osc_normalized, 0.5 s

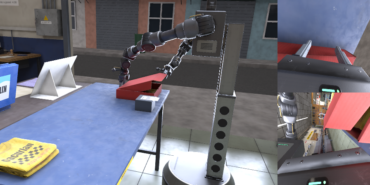R 355 -128 959, -3 100 0, 33 1 -94, 7. L 670 -7 853, 20 -23 -95, 3 -97 24, 80. Base. Camera 11 1652 1331, 28 -92 -28, -95 -31 4

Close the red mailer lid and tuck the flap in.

[0.036, 0.003, -0.071, 0.018, -0.561, 0.000, 0.89, -0.005, 0.002, 0.000, 0.001, 0.001, -0.005, -0.45, 0.000, 0.000, 0.000]
